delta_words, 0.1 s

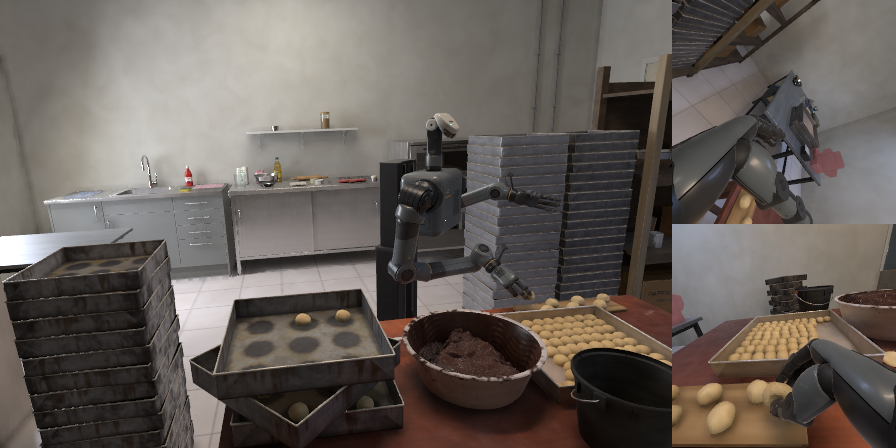R 701 642 1446, 69 71 -14, -13 -8 -99, 21, tips 16 27 124, 25 64 125, 6 64 125, -13 41 64. L 908 337 1728, 43 -2 -90, -84 -37 -40, 96, tips 17 13 122, 29 -106 123, 6 -107 125, -18 -107 121. Base. Camera 722, -1 23 97, 100 4 0

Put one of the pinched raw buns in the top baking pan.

R left 17 up 15 near 35 tipnear 1 cw 5 tipright 1 close 4t500502500i500499500m500498499r500500500 L near 1 B500500500
